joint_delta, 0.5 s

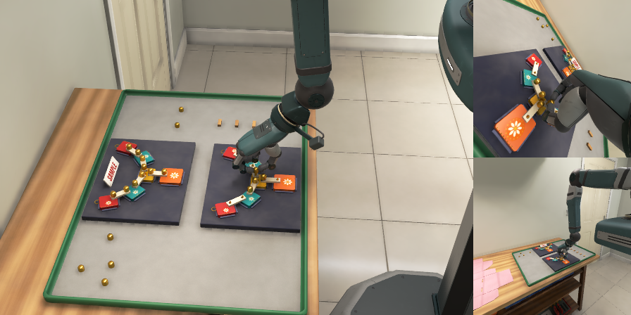R joints -6 67 120 -45 -10, 491 54 39, 3 -10 -99, 97 24 0, 2, tips 17 34 106, 18 57 107, 7 44 68. Torso joints 875. Base. Camera 429 1045 945, 8 -75 -66, -100 -10 -1

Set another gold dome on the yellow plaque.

R500513488505500498t500501500i500498499m500500500 B500500500
